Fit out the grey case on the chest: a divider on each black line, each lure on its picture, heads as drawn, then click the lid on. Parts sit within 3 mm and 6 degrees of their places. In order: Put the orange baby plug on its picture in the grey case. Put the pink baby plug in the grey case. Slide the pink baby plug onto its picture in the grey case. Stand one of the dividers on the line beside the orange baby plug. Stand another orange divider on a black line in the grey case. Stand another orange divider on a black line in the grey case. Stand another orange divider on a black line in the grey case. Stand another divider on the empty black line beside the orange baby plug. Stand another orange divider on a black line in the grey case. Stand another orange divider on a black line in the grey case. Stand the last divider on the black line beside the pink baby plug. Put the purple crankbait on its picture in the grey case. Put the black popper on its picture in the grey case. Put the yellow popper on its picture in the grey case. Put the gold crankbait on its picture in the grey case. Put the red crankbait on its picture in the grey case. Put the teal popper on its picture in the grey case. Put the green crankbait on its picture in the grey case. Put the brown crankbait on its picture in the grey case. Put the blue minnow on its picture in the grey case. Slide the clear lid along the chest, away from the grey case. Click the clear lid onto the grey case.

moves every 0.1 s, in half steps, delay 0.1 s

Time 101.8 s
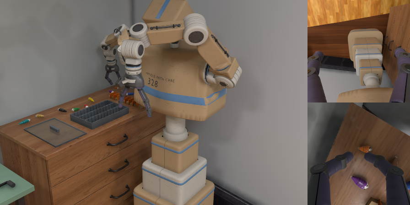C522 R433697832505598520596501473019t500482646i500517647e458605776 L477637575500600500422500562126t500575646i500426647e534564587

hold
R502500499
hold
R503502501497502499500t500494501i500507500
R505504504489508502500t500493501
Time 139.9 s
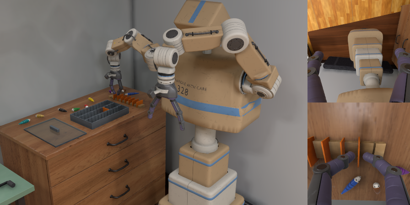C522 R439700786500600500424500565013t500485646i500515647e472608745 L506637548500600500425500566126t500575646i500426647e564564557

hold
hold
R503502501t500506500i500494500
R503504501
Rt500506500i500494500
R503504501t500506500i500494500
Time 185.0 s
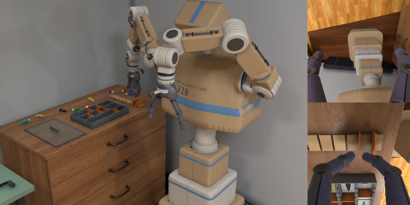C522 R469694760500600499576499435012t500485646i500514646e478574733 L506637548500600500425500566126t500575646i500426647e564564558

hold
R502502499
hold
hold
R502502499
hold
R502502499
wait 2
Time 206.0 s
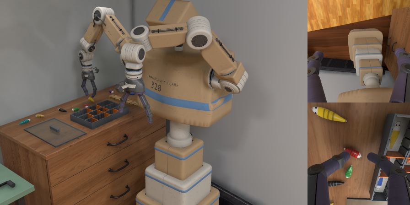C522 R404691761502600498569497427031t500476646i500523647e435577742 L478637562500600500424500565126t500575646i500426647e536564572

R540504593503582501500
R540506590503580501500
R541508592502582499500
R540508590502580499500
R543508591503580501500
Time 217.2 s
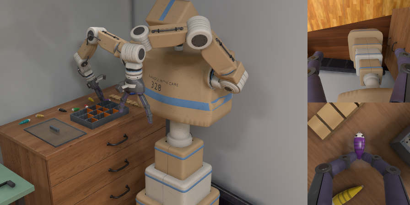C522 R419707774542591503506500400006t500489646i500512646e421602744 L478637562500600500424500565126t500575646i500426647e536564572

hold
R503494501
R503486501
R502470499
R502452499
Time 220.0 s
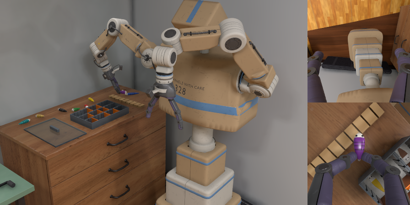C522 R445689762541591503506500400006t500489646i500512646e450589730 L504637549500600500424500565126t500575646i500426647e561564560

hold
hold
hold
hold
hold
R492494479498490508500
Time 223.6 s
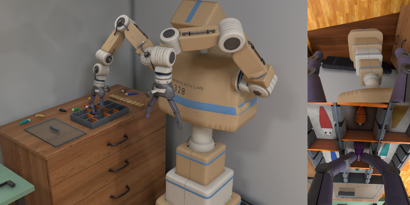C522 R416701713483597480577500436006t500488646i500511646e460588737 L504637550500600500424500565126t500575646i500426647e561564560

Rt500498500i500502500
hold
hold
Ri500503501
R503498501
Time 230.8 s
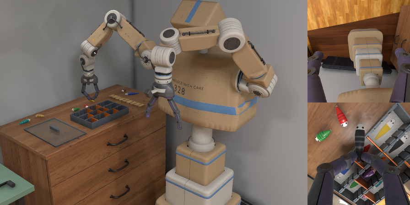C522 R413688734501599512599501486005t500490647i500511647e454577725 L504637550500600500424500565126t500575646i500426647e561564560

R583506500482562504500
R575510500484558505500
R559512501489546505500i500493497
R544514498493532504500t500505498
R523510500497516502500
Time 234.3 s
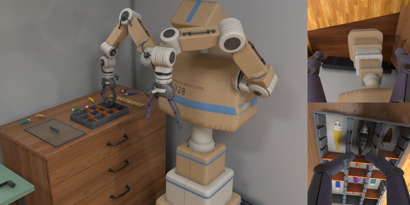C522 R431694737499600498586500448016t500485646i500518647e466579734 L504637550500600500424500565126t500575646i500426647e561564560

R452494563511440495500
R446496572514432496500
R445498575513428499500
R445502577515428502500
R445504577517428504500
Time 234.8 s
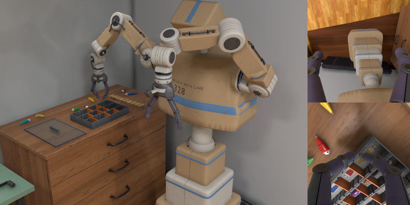C522 R414693759498599511599500516013t500485646i500515647e453583729 L504637550500600500424500565126t500575646i500426647e561564560

R449508572515432505500
R456510565511440507500
R466514552509450506500
R477514538508464505500
R487510520505482504500
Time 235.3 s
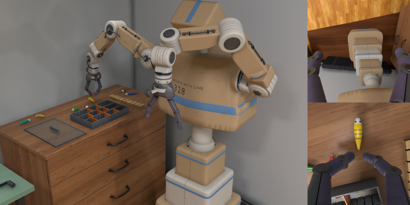C522 R404696773489598516582500557013t500485646i500515647e448593730 L504637550500600500424500565126t500575646i500426647e561564560

R497504507
hold
hold
R503526501t500497500i500503500
R506550501500502500500
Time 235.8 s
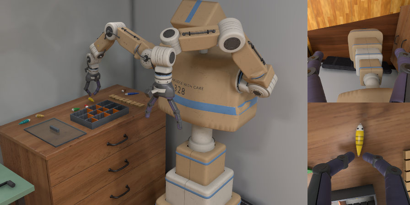C522 R404698773488598517581500559014t500484646i500515647e447595730 L504637550500600500424500565126t500575646i500426647e561564560

R506548501t500498500
R503530501501502502500i500501500
R503520501
R502514499
R502508499
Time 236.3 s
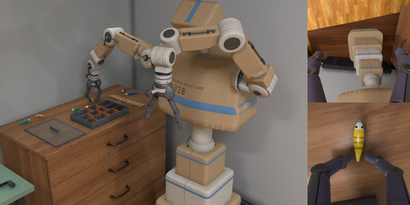C522 R404707773488598517582500558018t500482646i500517647e446601731 L504637550500600500424500565126t500575646i500426647e561564560

R503502501
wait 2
Rt500505500i500495500
hold
Rt500505500i500495500
Rt500505500i500495500
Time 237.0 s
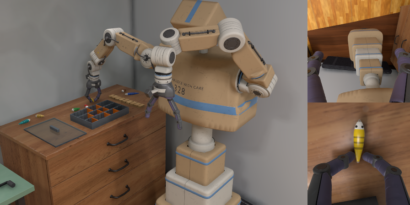C522 R404707774488598517582500558010t500487646i500513647e446601731 L504637550500600500424500565126t500575646i500426647e561564560

Rt500505500i500495500
Rt500501500i500499500
Rt500503498i500494497
Rt500504498i500493497
Rt500505498i500492497
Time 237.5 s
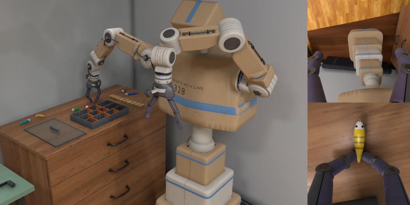C522 R404707774488598517582500558006t500488646i500511646e446601731 L504637550500600500424500565126t500575646i500426647e561564560

Ri500494498
Rt500504499i500495498
hold
hold
hold
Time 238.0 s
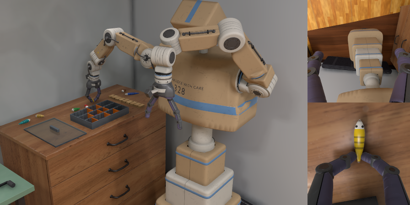C522 R404707774488598517582500558006t500489646i500511647e446601731 L504637550500600500424500565126t500575646i500426647e561564560

R503494501
R503484501
R503468501
R502454499
R503444501
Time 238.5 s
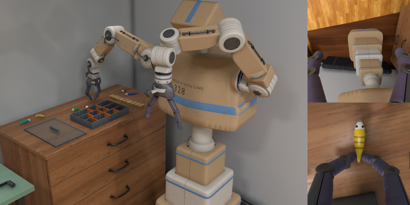C522 R404700774488598517582500558006t500489646i500511647e447596730 L504637550500600500424500565126t500575646i500426647e561564560

R503444498497502499500
R509458487493516497500
R517478475490532495500
R523488462484550493500
R530492453479562492500
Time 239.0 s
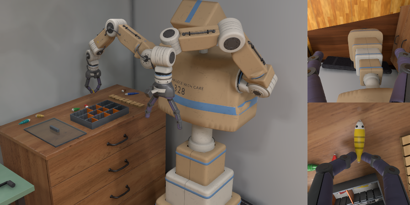C522 R407690768494599512593501537006t500489646i500511647e450588729 L504637550500600500424500565126t500575646i500426647e561564560

R534494448475568494500
R538496443472572496500
R540498444471574499500
R540500444473572503500
R538502448475568506500t500505498i500493498
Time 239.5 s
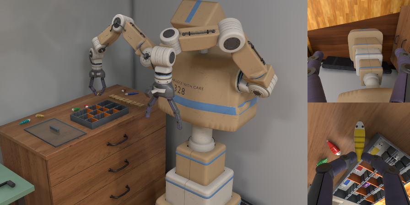C522 R417689752496599489596501471006t500489646i500511647e461585736 L504637550500600500424500565126t500575646i500426647e561564560

R537504453478562509500t500504498i500494498
R530508462482550509500
R521510473488536507500
R511508484495518503500e530508514
Re510506505
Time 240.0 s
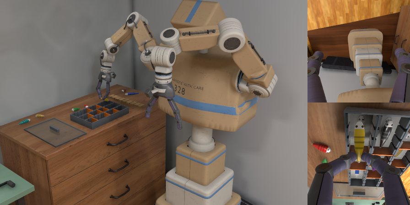C522 R423691743483596480576500435006t500489646i500511647e477586743 L504637550500600500424500565126t500575646i500426647e561564560

R503500501500500500500
R501500502
R503504501
R503520501500498500500
R501536502500496500500
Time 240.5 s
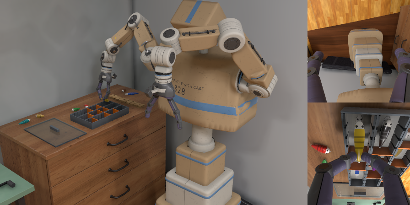C522 R423693743483596480576500435006t500489646i500511647e476587744 L504637550500600500424500565126t500575646i500426647e561564560

R501538502
R503532501
R503524498
R503514501
R503508501
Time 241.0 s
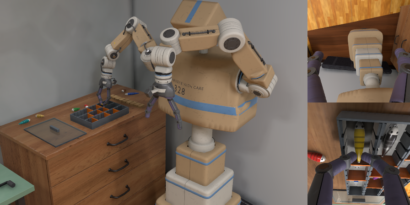C522 R423700743483596480577500436006t500489646i500511647e474592745 L504637550500600500424500565126t500575646i500426647e561564560

R503506501
hold
hold
Rt500503499i500496499
Rt500501500i500499500
Rt500499500i500501500
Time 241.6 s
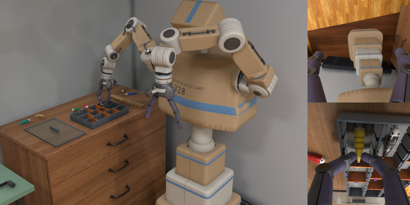C522 R423701743483596480577500436006t500489646i500511647e473592745 L504637550500600500424500565126t500575646i500426647e561564560

Rt500497500i500503500
hold
hold
Ri500504501
R503498501
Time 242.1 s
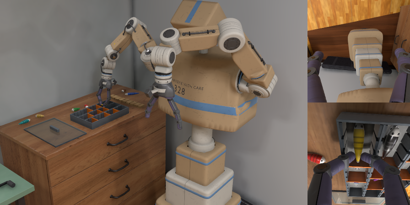C522 R423701743483596480577500436009t500486646i500511646e473592745 L504637550500600500424500565126t500575646i500426647e561564560

R503492501i500505501
R502478499i500505501
R499466498500496500500i500502500
R481470493505482497500i500499500
R458480486512468493500
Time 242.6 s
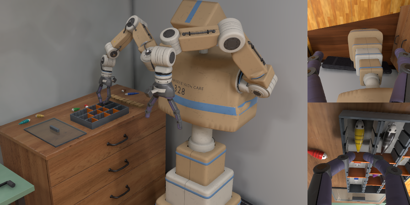C522 R421694743485597480581500441014t500485646i500516647e472588743 L504637550500600500424500565126t500575646i500426647e561564560

R432488479520452490500
R416490472524438490500
R413494467528432492500
R408496463532426494500
R407498464533426500500
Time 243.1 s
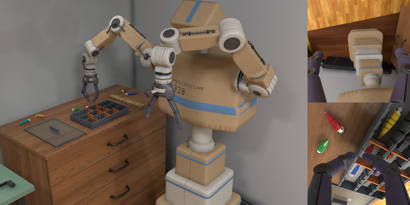C522 R401692737499600497599500488012t500485646i500514647e446589726 L504637550500600500424500565126t500575646i500426647e561564560

R409500465532426506500
R409500465530426510500
R409502465529426512500
R409502465528424518500
R410504466525424525500
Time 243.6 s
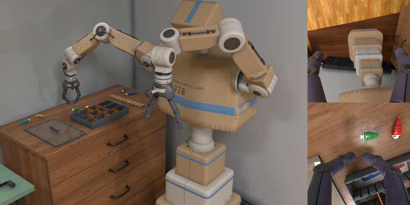C522 R374692728483596524580499560012t500485646i500514647e432593708 L503637550500600500424500565126t500575646i500426647e561564560

R409506468520424528500
R410508469518424529500
R416508472514428529500
R423510475509434530500
R441512481504448526500
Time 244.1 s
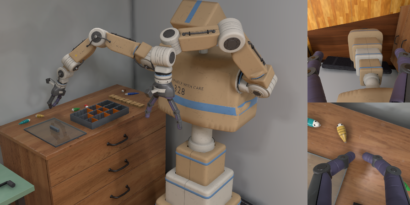C522 R349695720447584514525499597012t500485646i500514647e430600707 L504637550500600500424500565126t500575646i500426647e561564560

R458512486500462519500
R478508490499478510500
R492502495499492506500
R501498497
hold
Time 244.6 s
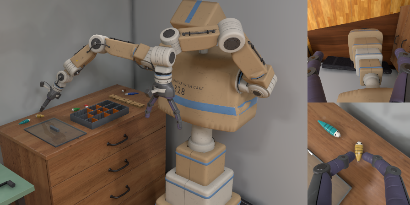C522 R343697718439579505507500600012t500485646i500514647e430606709 L504637550500600500424500565126t500575646i500426647e561564560

R502502499t500497500i500503500
R503522501
R501542502
R501542502
R502532503
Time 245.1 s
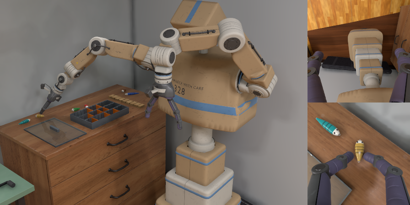C522 R343703718439579505507500600018t500483646i500517647e429612709 L504637550500600500424500565126t500575646i500426647e561564560

R504520502
R503512501
R502506499
hold
hold
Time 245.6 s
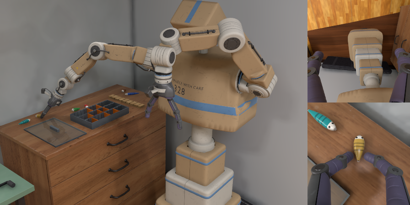C522 R343707718439579504507500600018t500482646i500517647e428615709 L504637550500600500424500565126t500575646i500426647e561564560

hold
hold
hold
R502498499
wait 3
Rt500506500i500494500
R503498501
Rt500506500
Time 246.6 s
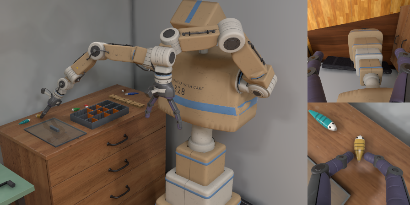C522 R343706718439579504507500600010t500487646i500514647e428614709 L504637550500600500424500565126t500575646i500426647e561564560

Rt500506500i500494500
Rt500503499i500495498
Rt500504498i500493497
Rt500506497i500490496
hold
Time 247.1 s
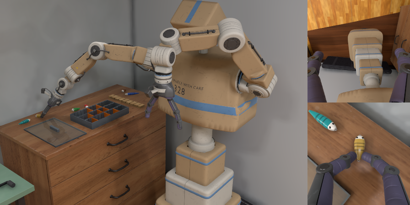C522 R343706718439579504507500600007t500488647i500512647e428614709 L504637550500600500424500565126t500575646i500426647e561564560

hold
hold
Rt500507498
hold
hold
R503492501
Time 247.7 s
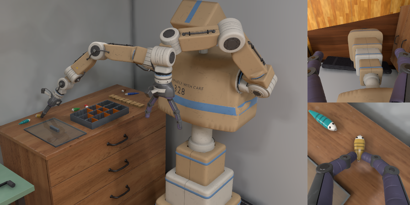C522 R343706718439579504507500600006t500489647i500512647e428614709 L504637550500600500424500565126t500575646i500426647e561564560

R503484501
R503470498
R503456498
R503444501
R506442501500504500500
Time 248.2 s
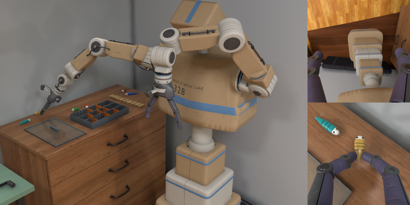C522 R343699718439579504507500600006t500489647i500512647e430606710 L504637550500600500424500565126t500575646i500426647e561564560

R525456498500516496500
R550474497498532489500
R575482495495550484500
R593486494494564480500
R605488493492572479500
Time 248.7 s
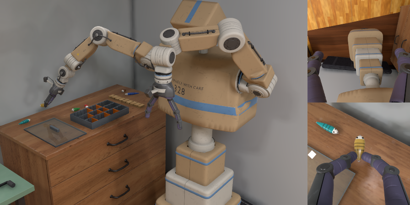C522 R358689717452585521542501591006t500489647i500512647e432591706 L504637550500600500424500565126t500575646i500426647e561564560

R609490493487574480500
R613492495483576480500
R614494497481578481500
R614496497480578484500
R614498497478578488500
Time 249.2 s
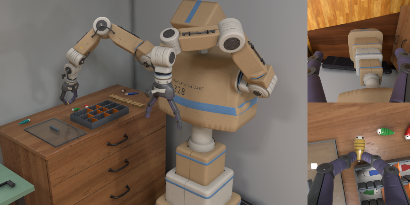C522 R385687717482594529587502549006t500489647i500512647e438583709 L504637550500600500424500565126t500575646i500426647e561564560

R614502497476578492500
R613504500477576493500
R616504500476576499500e559478557
R616504500475574502500
R610508499477572505500
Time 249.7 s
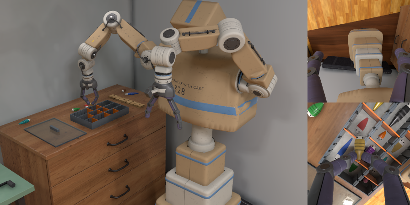C522 R419687716501599510596502472006t500489647i500512647e453578725 L504637550500600500424500565126t500575646i500426647e561564560

R600510498480566506500
R580512499484552505500
R557514500490536504500
R531510500494518501500
hold
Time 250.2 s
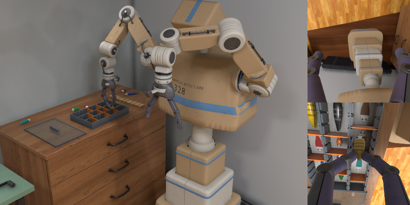C522 R437690715498600498576500435006t500489647i500512647e468576734 L504637550500600500424500565126t500575646i500426647e561564560

R503500501
hold
R503504501
R502522499500494500500
R502538499501490502500
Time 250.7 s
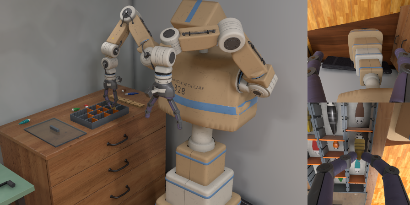C522 R438692715498600497577500436006t500489647i500512647e467577734 L504637550500600500424500565126t500575646i500426647e561564560

R503540501501492502500
R506532501500496500500
R507522503
R504514502500498500500
R503510501
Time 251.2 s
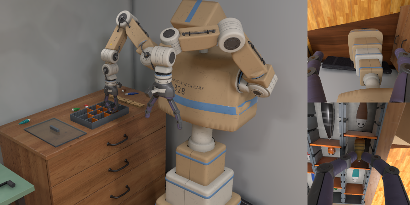C522 R438700716498600497580500440006t500489647i500512647e462583735 L504637550500600500424500565126t500575646i500426647e561564560

R503506501
hold
hold
Rt500503499i500495499
Rt500500499i500499500
Rt500498500i500502500
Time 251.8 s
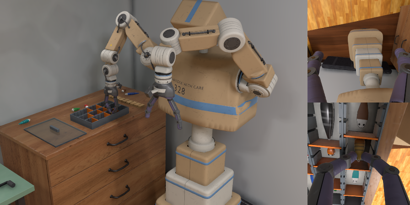C522 R438700716498600497580500440007t500488647i500512647e462583735 L504637550500600500424500565126t500575646i500426647e561564560

Rt500496500i500505500
hold
hold
Ri500506501
Rt500498500
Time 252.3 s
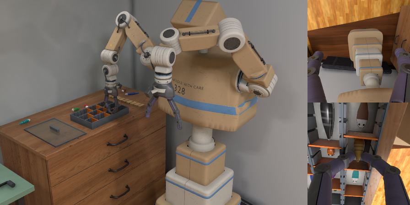C522 R438700716498600497580500440010t500485647i500512646e462583735 L504637550500600500424500565126t500575646i500426647e561564560

R503500501i500507502
R503496501i500508502
R503482501i500508502
R504462500i500507501
R503462501501500502500i500501500
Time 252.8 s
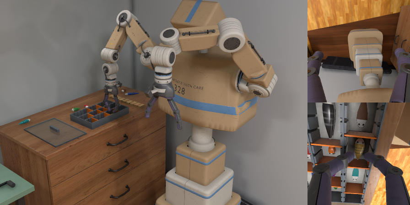C522 R438696716498600497580500440019t500484647i500520648e465579735 L504637550500600500424500565126t500575646i500426647e561564560

R502482499t500501499i500496499
Ri500495499
Ri500495499
Rt500501500
hold
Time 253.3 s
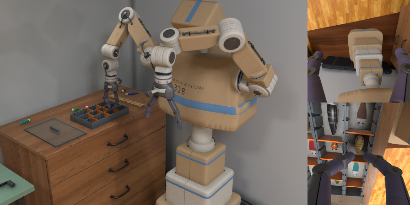C522 R438693716498600498580500440013t500485646i500515647e466578734 L504637550500600500424500565126t500575646i500426647e561564560

hold
R501502502
hold
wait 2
B502497500
B508487500
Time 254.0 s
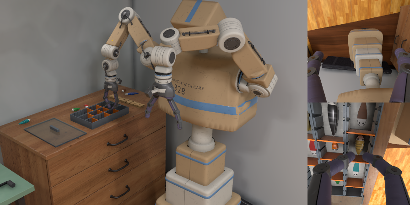C522 R438693716498600498580501440013t500485646i500514647e466578734 L503637550500600500424500565126t500575646i500426647e561564560

B516473499
B523462499
B526457499
B526457499
B523463499
